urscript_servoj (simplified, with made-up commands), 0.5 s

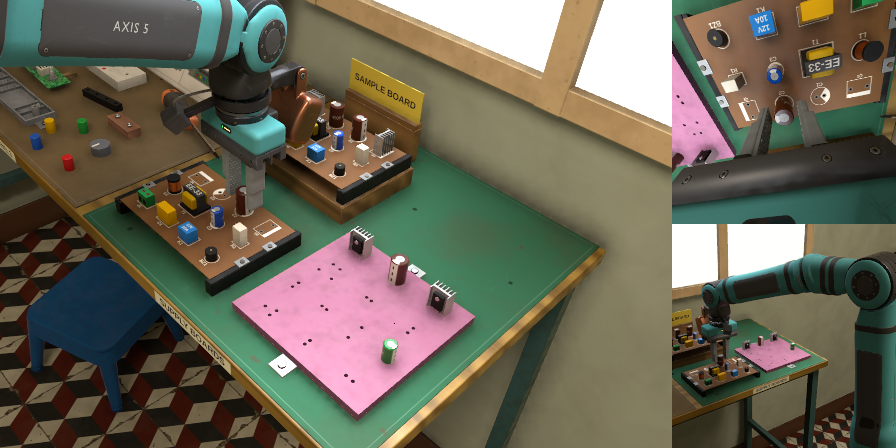R joints -15 1 110 0 69 13, 626 151 42, 0 0 -100, -3 100 0, 33. Camera 219 -410 561, 56 53 -63, 73 -68 7
servoj([-0.2602, 0.0154, 1.9215, 0.0005, 1.2018, 0.2279])
rq_move(179)

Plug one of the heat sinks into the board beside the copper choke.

servoj([-0.2423, 0.0060, 1.8752, 0.0005, 1.2574, 0.2101])
